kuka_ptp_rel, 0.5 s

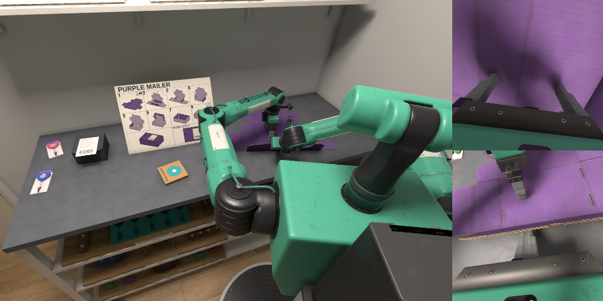R joints 100 10 -107 112 -126 77 -78, 552 70 55, 61 10 -79, 15 -99 -1, 0. L joints 85 19 -88 67 86 -88 -34, 718 98 15, 0 0 -100, -99 -14 0, 109. Torso joints 508. Base. Camera -259 271 747, 74 3 -67, 8 -100 4

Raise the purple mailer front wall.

R: PTP_REL {A1 -1.74, A2 -0.97, A3 -0.95, A4 -8.94, A5 -0.37, A6 -5.02, A7 -5.82}
R: GRIP(0.1)
L: PTP_REL {A1 0.01, A2 0.03, A3 0.00, A4 0.08, A5 -0.01, A6 -0.01, A7 0.05}
L: GRIP(110.0)
